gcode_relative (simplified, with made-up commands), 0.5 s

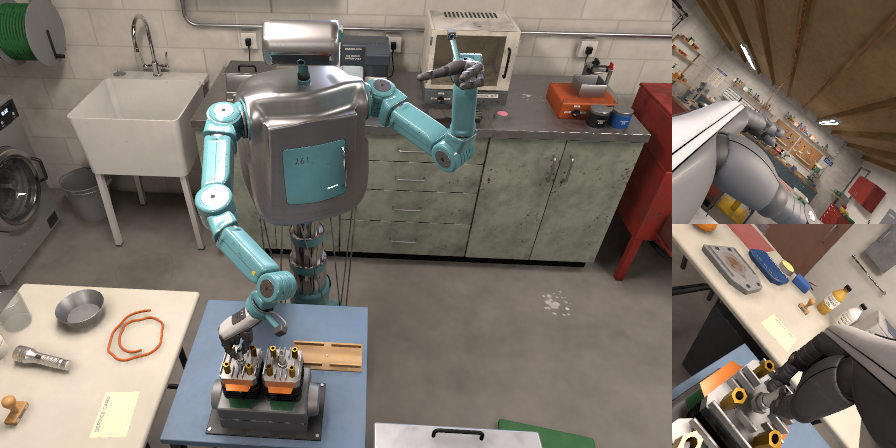R 571 -356 998, 0 -1 -100, -22 -98 1, 0, tips 8 37 125, 22 53 126, 7 45 70. L 512 151 1592, 27 -96 5, -92 -28 -27, 96, tips 15 12 123, 21 -106 124, 4 -106 125. Base. Camera 1383 -418 2015, -73 28 -62, 36 93 0

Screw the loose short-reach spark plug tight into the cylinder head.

T1 M100 (thumb) 3.5 2.0 -2.7
T1 M100 (index) -2.6 -0.8 -1.0
